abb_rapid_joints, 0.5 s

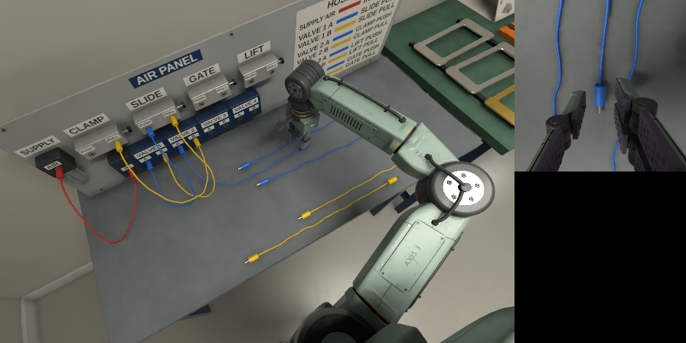R joints 76 108 -86 95 107 -93 104, 691 -244 70, 0 -3 -100, 100 8 0, 28. Torso joints 600. Base. Camera 338 38 753, 42 -15 -89, -48 -88 -8
MoveAbsJ [76.4,107.9,-86.2,94.9,106.5,-92.6,104.5], vmax, fine, tool0;
g_MoveTo 27.9;
Set_torso [599.8];
Set_base [0.0,0.0,0.0];

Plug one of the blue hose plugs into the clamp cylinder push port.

MoveAbsJ [76.7,104.9,-89.8,97.2,103.1,-88.8,106.0], vmax, fine, tool0;
